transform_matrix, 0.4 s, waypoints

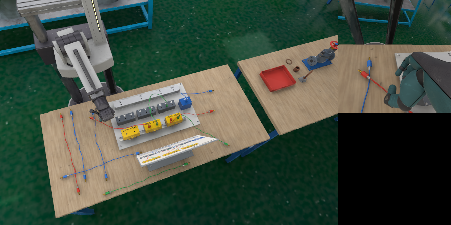R 423 43 889, 2 -42 -91, -82 51 -25, 9, tips 18 28 104, 18 68 105, 6 36 86, -9 31 78, -18 32 70. Base. Camera 1116 124 2276, -38 23 -90, 35 93 9
matrix: -0.569 -0.822 0.017 0.423 -0.752 0.512 -0.416 0.043 0.333 -0.249 -0.909 0.889; gripper: 0.009; thumb: 0.018 0.028 0.104; index: 0.018 0.068 0.105; middle: 0.006 0.036 0.086; ring: -0.009 0.031 0.078; little: -0.018 0.032 0.070
base: 0.000 0.000 0.000

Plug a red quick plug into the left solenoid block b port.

matrix: -0.570 -0.821 0.020 0.420 -0.751 0.511 -0.418 0.046 0.334 -0.253 -0.908 0.890; thumb: 0.017 0.027 0.104; index: 0.017 0.068 0.105; ring: -0.009 0.031 0.077
base: 0.011 -0.010 0.000
